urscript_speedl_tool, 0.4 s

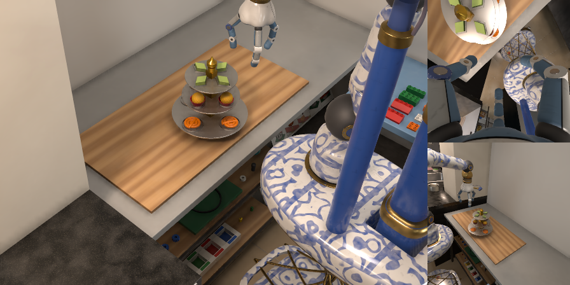R 128 850 1193, -4 100 -1, 90 3 -43, 84, tips 0 -50 147, 43 25 147, -44 25 147. Base. Camera 1188, 3 71 71, 100 -4 0

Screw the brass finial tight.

speedl(in_tool([-0.009, 0.032, -0.002, 0.00, 0.00, 0.00]), a=5)
rq_move(103)
set_thumb([0.000, 0.000, 0.000])
set_index([0.000, 0.000, 0.000])
set_middle([0.000, 0.000, 0.000])
set_base([0.000, 0.000, 0.000])
